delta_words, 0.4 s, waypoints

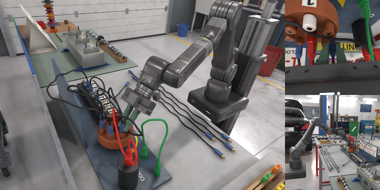R -34 461 479, -46 74 -49, 74 1 -68, 14. Base. Camera 590, 4 57 82, 100 -6 0

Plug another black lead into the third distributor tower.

R right 1 down 19 tipaway 2 tipright 2 close 14 B500500500
